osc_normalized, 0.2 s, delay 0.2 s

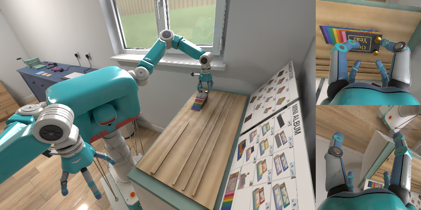R 456 -163 208, -1 -1 -100, 0 100 -1, 126, tips 0 -73 123, 72 0 123, 0 72 123, -72 0 123. L 245 643 89, 0 0 -100, -94 34 0, 66, tips 0 43 124, 35 0 123, 0 -37 123, -36 0 123. Base. Camera 814 -109 611, -70 44 -56, 60 79 -13

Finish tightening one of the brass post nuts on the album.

[0.000, 0.000, 0.000, 0.000, 0.000, 0.000, -1.00, 0.000, 0.000, 0.000, 0.000, 0.000, 0.000, 0.000, 0.000, 0.000, 0.000, 0.000, 0.000, 0.002, 0.048, 0.003, -0.002, 0.000, 0.033, 0.43, 0.000, -0.045, 0.001, -0.004, 0.000, 0.000, 0.000, 0.000, 0.001, 0.005, 0.000, 0.000, 0.000, 0.000, 0.000]
